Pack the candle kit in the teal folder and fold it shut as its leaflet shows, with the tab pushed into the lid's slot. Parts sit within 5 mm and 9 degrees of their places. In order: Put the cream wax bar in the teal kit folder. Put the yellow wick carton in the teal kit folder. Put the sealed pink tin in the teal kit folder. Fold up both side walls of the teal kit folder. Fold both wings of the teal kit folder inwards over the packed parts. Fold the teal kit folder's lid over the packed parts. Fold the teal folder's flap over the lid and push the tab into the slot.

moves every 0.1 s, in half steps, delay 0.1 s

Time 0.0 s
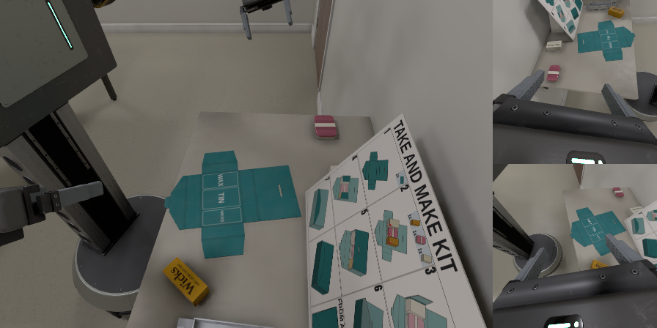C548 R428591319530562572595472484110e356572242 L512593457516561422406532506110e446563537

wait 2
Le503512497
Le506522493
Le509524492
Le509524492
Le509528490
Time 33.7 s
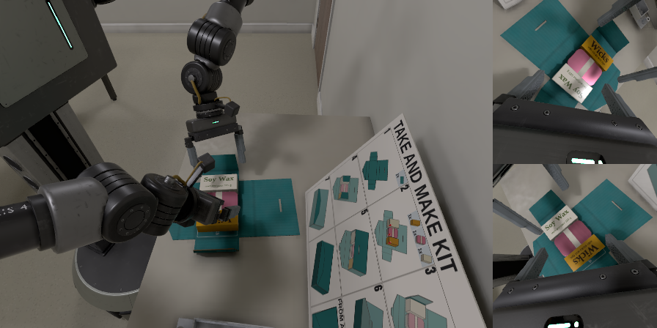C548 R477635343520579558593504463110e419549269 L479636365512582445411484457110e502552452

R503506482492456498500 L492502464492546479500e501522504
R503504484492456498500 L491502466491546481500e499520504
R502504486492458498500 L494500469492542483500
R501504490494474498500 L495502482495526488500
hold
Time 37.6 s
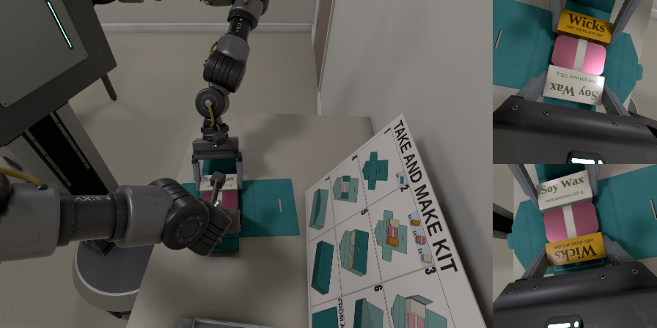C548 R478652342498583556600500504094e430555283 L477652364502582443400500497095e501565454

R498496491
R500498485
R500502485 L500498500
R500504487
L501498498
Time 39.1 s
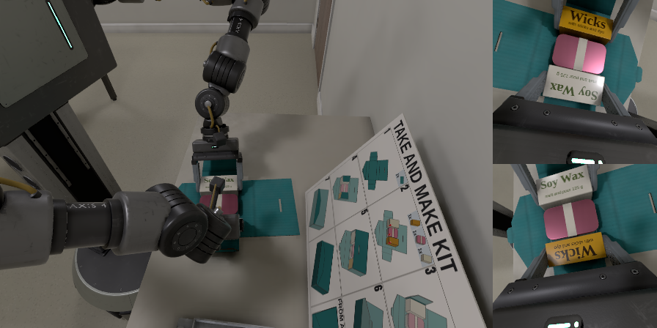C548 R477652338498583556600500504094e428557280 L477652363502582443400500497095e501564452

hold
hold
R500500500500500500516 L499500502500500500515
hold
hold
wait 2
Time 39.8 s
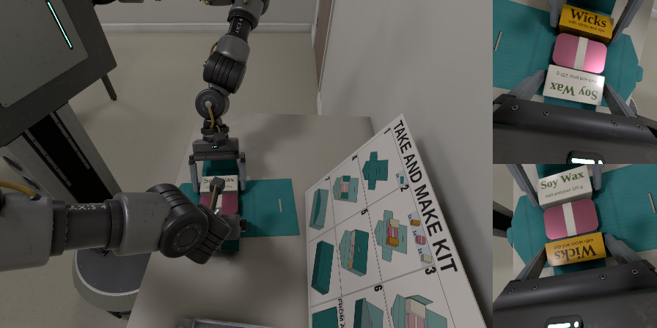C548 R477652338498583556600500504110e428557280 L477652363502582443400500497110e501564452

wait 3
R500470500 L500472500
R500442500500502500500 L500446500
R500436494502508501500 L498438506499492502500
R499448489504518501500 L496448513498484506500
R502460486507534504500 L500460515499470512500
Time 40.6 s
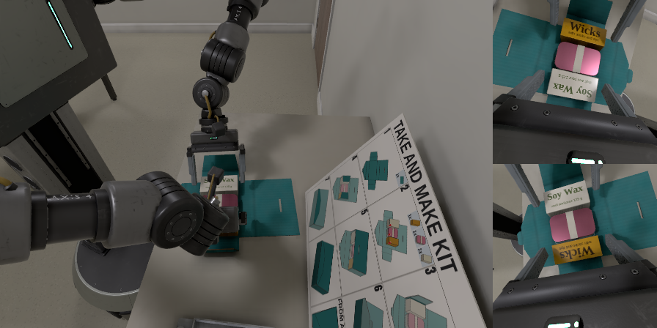C548 R477642338500582557600501499110e425550276 L477642364503582443400499493110e501556454

R505470485511544505500 L502472515497458516500
R505476483513548506500 L501478517497454516500e503476497
R504478480513550506500 L500478521497454516500
R504480480513552506500 L500482523497452516500
R504484478513552506500 L501486525497452516500
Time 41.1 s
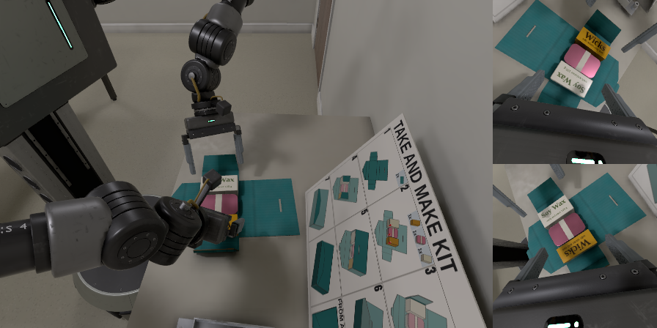C548 R479634333521577560591507459110e412553262 L477635369514582444411485456110e502550454

R505488476513550506500 L501490525499452516500
R504492474511550505500 L500494527499452518500
R502498473511550505500 L500498527497452518500e499468468
R502502473513552506500 L502502530497450516500e496470463
R500508473512550508500 L500504529497450516500e495474459
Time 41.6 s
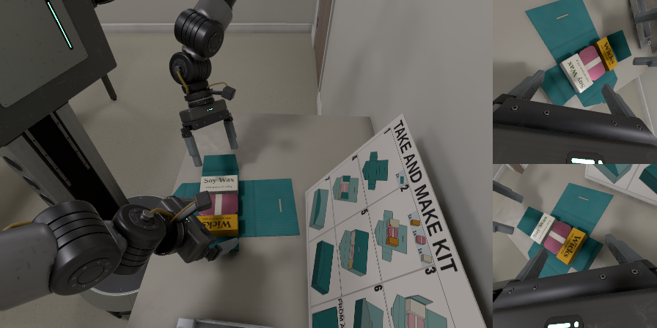C548 R479632326544573553562518424110e401559255 L477633376524583450442471424110e501543448

R500510471511550505500 L502508530497452516500e495476461
R498512470511552505500 L501514532499452518500
R498514472513550506500 L502514530499452516500
R498514470513550506500 L500514529497452516500
R498514472509544505500e492512498 L500514527497456516500
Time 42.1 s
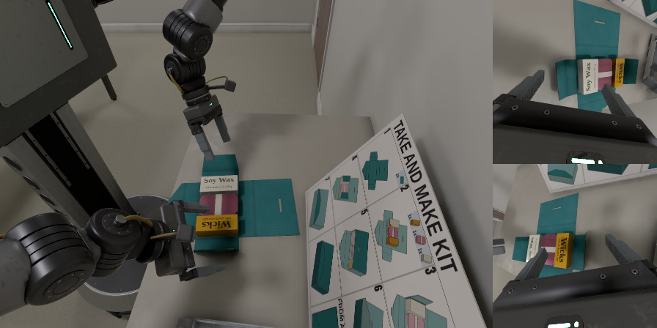C548 R479635319561571536519531407110e395565251 L477636384531587461485464408110e500538438

R499508483505528504500 L501508519499472510500e499502489
R500502494 Le500504494
R500500500
hold
R500500500500500500460 L498500499498500499460
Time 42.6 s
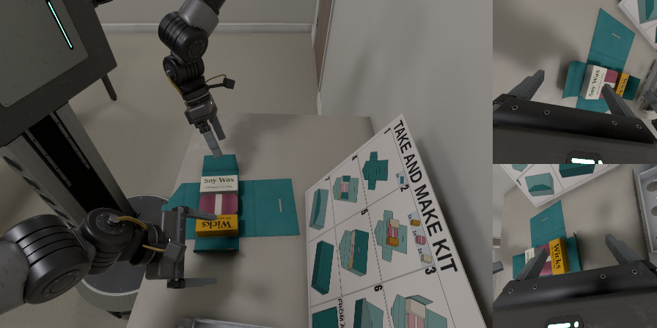C548 R479637316565571528503534406110e394565251 L478637387532588465503463407110e499539437

R499504502502500501460 L497506503490500499460
R499510504502500501460 L496512507481500501460
R499514504502500501500 L498518508475500501460
R500516506502500501460 L496520505473502500460
R500518508500500500460 L496522501473502500466
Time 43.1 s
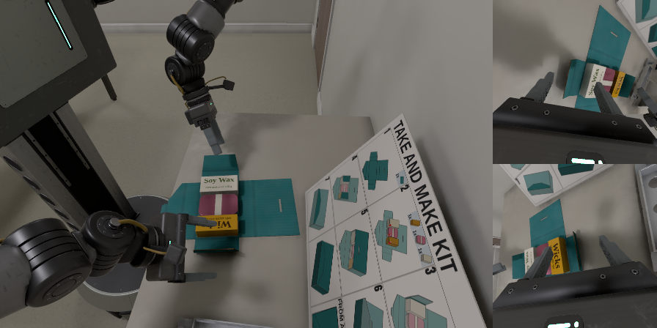C548 R479639316565571529503536407074e394567252 L477640388532583454503450413063e501555459

R500518508500500500469 L501520498478500498500
R498520508 L506518495484498497500
R498522508 L505518491488500499500
R498522506 L503518488492500498500
R500520508 L502516486
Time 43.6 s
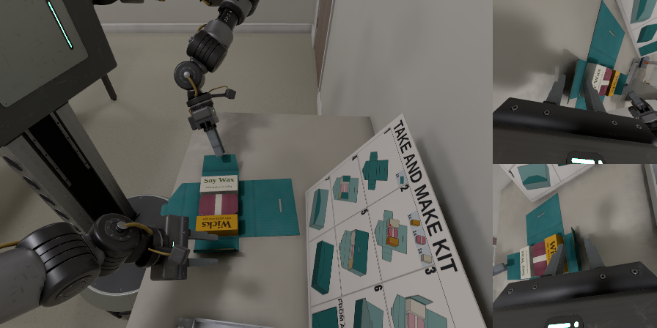C548 R479644318564571529502536407036e395572253 L477646387532575442503438421036e493578482

R500518508 L500514485
R501514504 L500510487
R499508502
hold
hold
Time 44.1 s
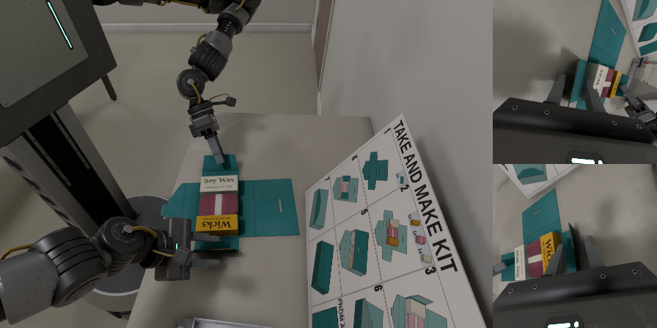C548 R479648319564571529503536407036e396574254 L477649384533574441502437422036e492581481

hold
R500500500500500500496 L500500500500500500496
hold
L500500500500500500496
R500500500501500498496
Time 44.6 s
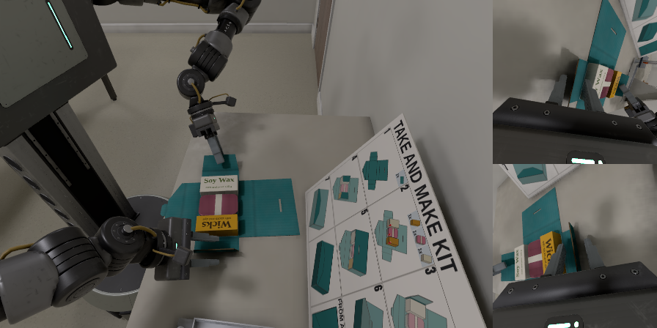C548 R478648320564571529503536407032e396574254 L477649384533574441502437422028e492581481

L500500500500500500496
R500500500500500500496
L500500500500500500496
R500498500500500500496
L500500500500500500496
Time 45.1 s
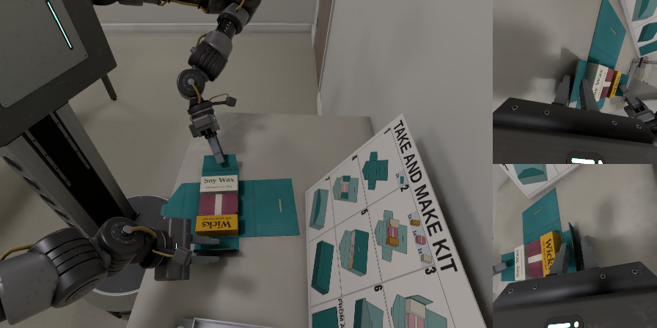C548 R479648320565570529503536407021e395574254 L477649384533574441502437422020e492581481

R500500500500500500496
R500500500 L500500500500500500496
R500500500500500500496
L499500502500500500497
R500500500500500500497
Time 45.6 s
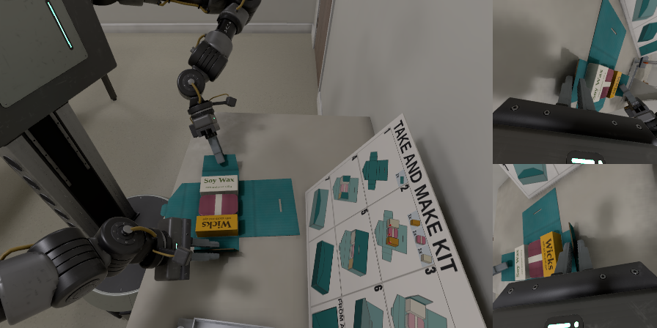C548 R479648320565570529503536407012e395574254 L477649384533574441502437422008e492581481

L500500500500500500497
R500500500500500500497
hold
R500500500500500500497
L500500500500500500497
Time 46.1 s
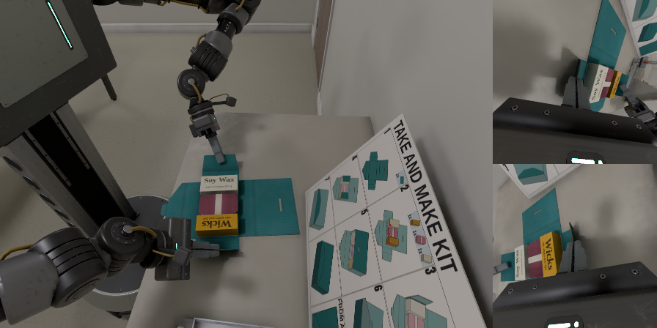C548 R479648320565570529503536407002e395574254 L477649384533574441502437422001e492581481

hold
R498500499498500499506
R498500499498500499490
hold
R501500498500500500506
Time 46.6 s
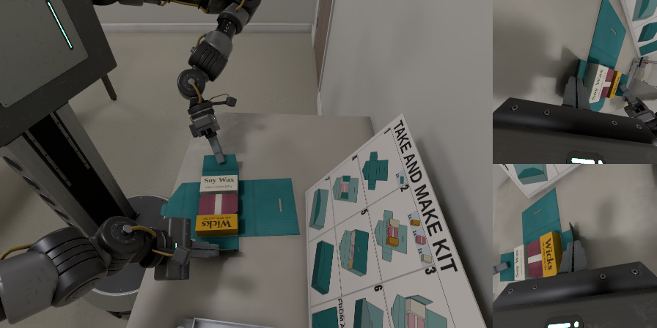C548 R478648320565570529503536407001e395574254 L477649384533574441502437422001e492581481

hold
R500500500500500500490
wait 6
R499496502498500499500 L497496497506500502500
R499492504494500500500 L498492493512500501500
R501488504492500500500 L499488489520502502500
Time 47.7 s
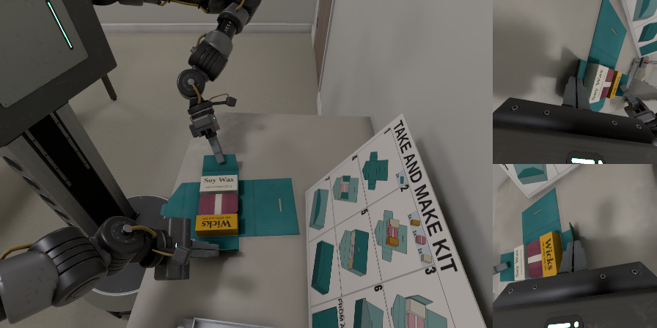C548 R478648320565571528503535406001e396574254 L477648384533575443503439421001e496576474

R502486509490500499500 L500484485527502502500
R502480513488500499500 L501480482531502501500
R501480517488498499500 L500480479533500501500
R500480523487498500500e536474519 L500482477535500502500
R499482525485500500500e541474523 L501482475535502502500
